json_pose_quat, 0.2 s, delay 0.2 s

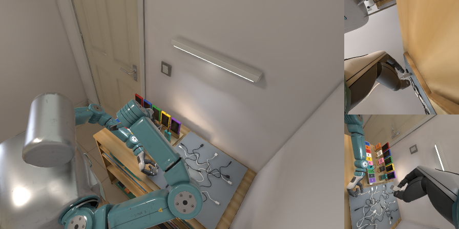R 401 -73 1262, 22 -20 -95, 68 73 0, 2, tips 18 35 124, 18 59 125, 7 45 63. L 442 -63 840, 60 -71 -38, 77 64 1, 15, tips 15 -26 124, 15 -68 125, 6 -44 74. Base. Camera 128 -465 1843, 49 50 -71, 78 -62 9
{"right": {"position": [0.401, -0.073, 1.262], "rotation": [0.141, 0.363, 0.919, -0.055], "gripper": 0.002, "thumb": [0.018, 0.035, 0.124], "index": [0.018, 0.059, 0.125], "middle": [0.007, 0.045, 0.063]}, "left": {"position": [0.442, -0.063, 0.840], "rotation": [0.505, 0.353, 0.753, -0.232], "gripper": 0.015, "thumb": [0.015, -0.026, 0.124], "index": [0.015, -0.068, 0.125], "middle": [0.006, -0.044, 0.074]}, "base": [0.000, 0.000, 0.000]}

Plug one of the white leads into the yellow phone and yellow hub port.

{"right": {"gripper": 0.000, "thumb": [0.021, 0.060, 0.114], "index": [0.020, 0.035, 0.114]}, "left": {"position": [0.444, -0.066, 0.840], "rotation": [0.506, 0.352, 0.753, -0.231], "gripper": 0.009, "thumb": [0.015, -0.032, 0.124], "index": [0.015, -0.064, 0.125], "middle": [0.006, -0.043, 0.074]}}
